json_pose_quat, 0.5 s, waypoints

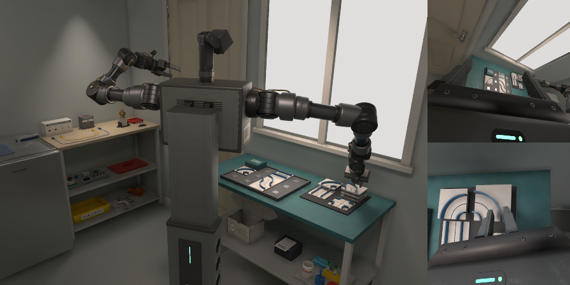R 440 -677 918, 57 -15 -81, -26 -97 0, 22. L 499 344 1432, 64 -68 -36, -55 -73 41, 110. Base. Camera -1347 -480 1690, 90 29 -32, 31 -95 0
{"right": {"position": [0.440, -0.677, 0.918], "rotation": [0.038, 0.943, -0.124, 0.306], "gripper": 0.022}, "left": {"position": [0.499, 0.344, 1.432], "rotation": [0.337, 0.810, -0.152, 0.456], "gripper": 0.110}, "base": [0.000, 0.000, 0.000]}

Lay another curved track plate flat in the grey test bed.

{"right": {"position": [0.439, -0.677, 0.894], "rotation": [0.038, 0.943, -0.123, 0.305]}, "left": {"position": [0.500, 0.344, 1.432]}}
